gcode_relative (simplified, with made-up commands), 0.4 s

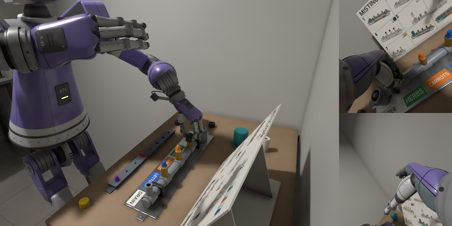R 415 -106 1316, 4 97 -24, 95 4 30, 96, tips 15 -12 123, 21 106 124, 4 106 125, -13 107 122. L 419 213 938, 0 1 -100, -100 10 0, 24, tips 15 -26 124, 24 -65 126, 6 -65 125, -10 -41 61. Base. Camera 712 -427 1356, -46 78 -42, 87 49 -4

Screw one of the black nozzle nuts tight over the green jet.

T2 G91 G1 X-0.3 Y0.5 Z-1.1 A-0.1 B0.0 C-38.6 S9.0
T2 M100 (ring) 0.0 -1.1 -3.3
